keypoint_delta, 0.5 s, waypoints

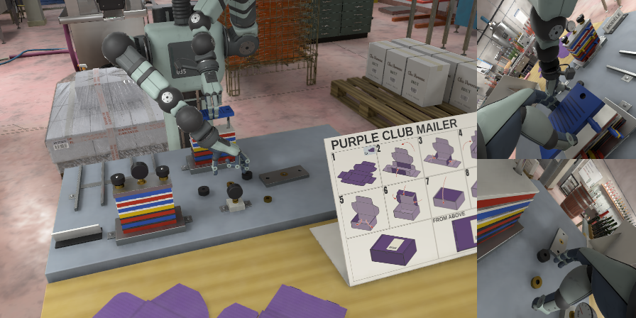R -52 594 983, 0 100 0, 99 0 15, 68, tips 13 -1 104, 20 80 105, 5 80 105, -8 34 55. L -104 467 1119, 0 100 1, -28 -2 96, 52, tips 12 -6 105, 20 -71 105, 6 -71 105, -8 -36 46. Base. Camera 648, -2 49 87, 100 4 0

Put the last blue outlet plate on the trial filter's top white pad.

R500500500504500501496500500t500500500i500500500m500500500r500500500 L499515500505500486497500514t501482499i500509499m500509498r500500500 B500500500
